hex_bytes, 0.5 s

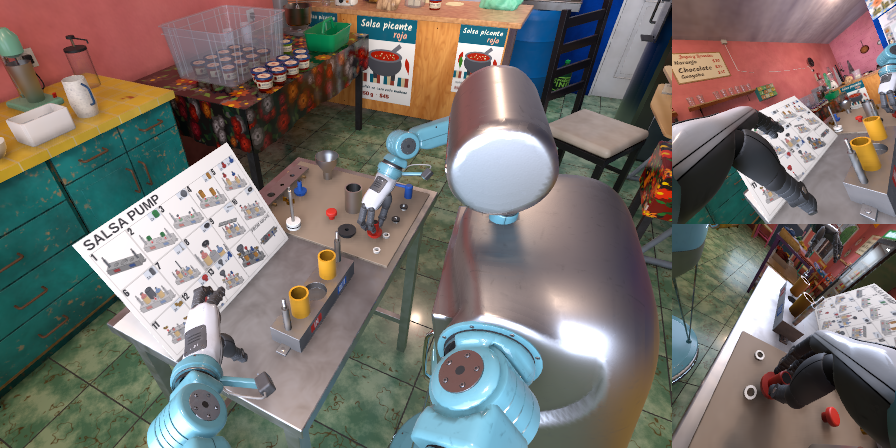R 85 681 820, 0 100 0, -74 0 -67, 14, tips 15 32 124, 22 61 125, 4 61 125. L -197 555 416, 9 77 64, 40 56 -73, 96, tips 15 12 123, 21 -106 124, 4 -106 125. Base. Camera 730, -2 63 77, 100 3 0

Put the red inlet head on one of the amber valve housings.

86B99F3107FD7F7909FF87FF8167FE800800800800800800800800800800800800000800800800800800800800800800800800800
